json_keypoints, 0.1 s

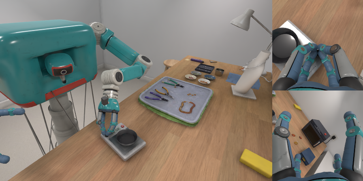R 410 -338 246, 85 52 -7, 52 -86 2, 126, tips 0 -73 123, 72 0 123, 0 72 123, -72 0 123. L 427 -63 42, 35 -58 -74, -34 -81 48, 5, tips 0 9 123, 9 0 124, 0 -10 124, -11 0 123. Camera 754 -365 480, -48 72 -50, 82 57 4
{"right": {"points": [307.7, -400.2, 254.4, 372.4, -275.9, 244.5, 448.0, -400.9, 247.3], "thumb": [0.0, -72.5, 123.2], "index": [72.4, 0.0, 123.3], "middle": [0.0, 72.4, 123.3], "ring": [-72.4, 0.0, 123.3]}, "left": {"points": [385.6, 6.1, 131.1, 423.2, -73.5, 48.5, 431.8, -52.8, 36.4], "thumb": [0.0, 9.3, 123.1], "index": [8.8, 0.0, 123.8], "middle": [0.0, -9.5, 123.5], "ring": [-10.7, 0.0, 123.2]}}

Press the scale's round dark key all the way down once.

{"right": {"points": [307.7, -400.1, 254.3, 372.4, -275.8, 244.5, 448.0, -400.8, 247.3]}, "left": {"points": [385.3, 5.7, 125.8, 423.8, -71.7, 41.9, 430.5, -55.5, 32.4], "thumb": [0.0, 4.4, 123.1], "index": [2.8, 0.0, 123.8], "middle": [0.0, -3.5, 123.5], "ring": [-5.7, 0.0, 123.2]}}
